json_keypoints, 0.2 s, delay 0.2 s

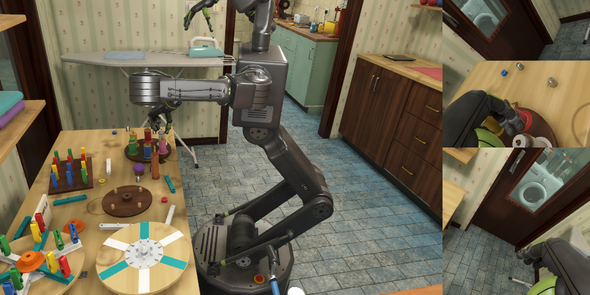R 287 -401 1206, 0 0 -100, 100 0 0, 96, tips 15 -12 123, 21 106 124, 4 106 125, -13 107 122, -28 104 102. L 384 -8 864, 0 0 -100, -92 39 0, 32, tips 15 -24 125, 24 -70 125, 7 -72 125, -10 -42 60, -22 -40 54. Base. Camera 99 1139 1437, 3 -87 -49, -100 -6 5
{"right": {"points": [287.1, -400.9, 1326.1, 229.0, -400.7, 1206.1, 345.0, -400.7, 1206.0], "thumb": [14.9, -12.1, 123.1], "index": [21.1, 105.7, 124.2], "middle": [3.9, 106.3, 125.3], "ring": [-12.5, 106.7, 121.6], "little": [-28.2, 104.4, 102.2]}, "left": {"points": [383.5, -7.5, 983.9, 359.9, 2.5, 863.8, 407.6, -17.7, 863.9], "thumb": [15.1, -23.8, 124.5], "index": [23.6, -69.6, 125.1], "middle": [6.5, -71.7, 125.3], "ring": [-10.0, -41.8, 59.6], "little": [-21.7, -40.2, 53.9]}, "base": [0.0, 0.0, 0.000]}

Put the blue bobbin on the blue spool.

{"right": {"points": [286.9, -400.9, 1326.1, 228.8, -400.8, 1206.1, 344.8, -400.7, 1206.1]}, "left": {"points": [388.9, -9.6, 1000.6, 365.4, 0.3, 880.6, 412.8, -19.7, 880.7], "thumb": [15.2, -23.7, 124.6], "middle": [6.5, -69.7, 125.3], "ring": [-9.9, -41.0, 64.5], "little": [-21.5, -39.5, 57.8]}, "base": [0.1, 0.0, 0.000]}
